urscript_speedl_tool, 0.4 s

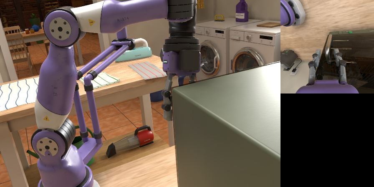R 52 235 477, -11 96 -25, 95 18 27, 38. Camera 478, -4 36 93, 99 11 0

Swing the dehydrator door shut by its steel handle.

speedl(in_tool([0.046, -0.005, -0.041, -0.03, -0.14, -0.12]), a=5)
rq_move(18)
